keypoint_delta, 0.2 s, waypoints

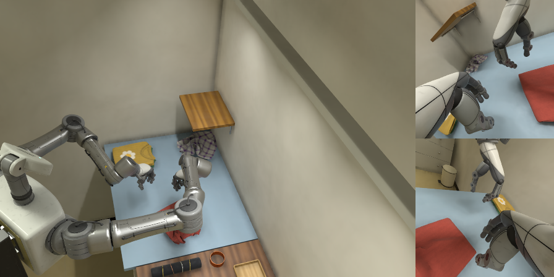R -12 1509 1243, 7 100 -5, -79 8 60, 36, tips 14 25 134, 25 77 135, 7 76 135, -12 78 131. L -187 1496 1261, 0 100 -2, -54 -1 -84, 41, tips 14 -22 134, 25 -79 136, 7 -79 136, -11 -80 131. Base. Camera 2435, 5 68 73, 100 -7 0

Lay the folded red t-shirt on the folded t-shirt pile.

R497510502497501504504500498t500501500i500500500m500501500r500499500 L526515468503500491497501504t500501500i500501500m500500500r500500500 B500500501
